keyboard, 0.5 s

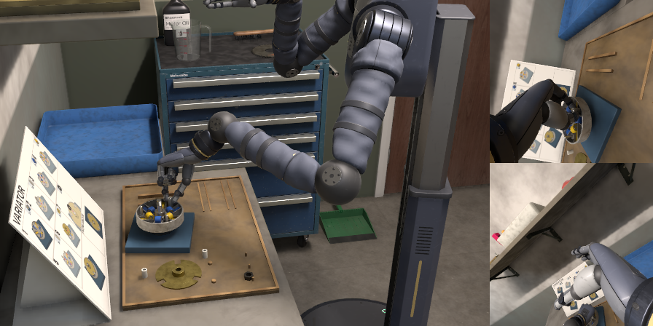R -36 350 1509, -32 11 -94, -94 -19 30, 96, tips 15 -12 123, 21 106 124, 4 106 125, -13 107 122, -28 104 102. L -182 773 1276, -23 89 -39, 89 3 -45, 1, tips 15 -35 124, 16 -57 125, 6 -45 62, -10 -42 56, -22 -42 51. Camera 1769, 0 47 88, 100 0 0

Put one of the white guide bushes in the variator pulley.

L> f2 x1 thumb -1 9 3 index -1 -7 3
